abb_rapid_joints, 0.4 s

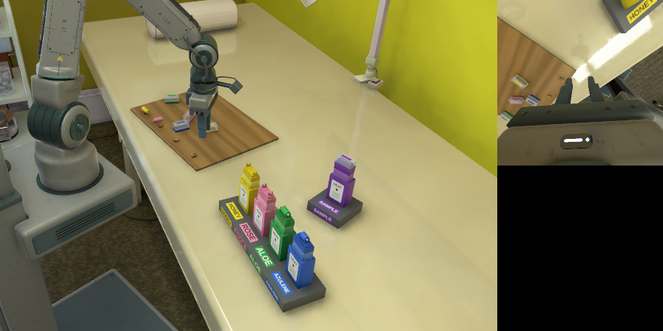R joints -21 12 -51 129 14 44 18, 382 -154 161, 0 0 -100, -84 -54 0, 30. Torso joints 514. Base. Camera -377 -1025 886, 59 55 -59, 70 -71 4
MoveAbsJ [-21.3,12.2,-51.4,129.1,13.8,43.8,17.7], vmax, fine, tool0;
g_MoveTo 29.8;
Set_torso [513.8];
Set_base [0.0,0.0,0.0];

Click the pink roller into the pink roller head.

MoveAbsJ [-29.4,13.4,-42.5,132.0,14.6,38.6,18.2], vmax, fine, tool0;
